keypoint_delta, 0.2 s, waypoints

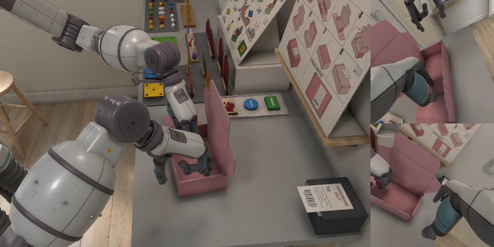R -16 626 509, 1 100 0, 98 -1 18, 58, tips 22 5 153, 22 112 155, 8 54 93. L -21 736 758, 5 100 3, -56 0 83, 7, tips 21 -38 153, 23 -77 155, 8 -54 97. Base. Camera 775, -2 67 74, 100 2 0

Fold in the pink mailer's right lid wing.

R521500480493500500503500500t500500500i500500500m500500500 L502505482497500497495500515t501491498i501508498m500500495 B500500500
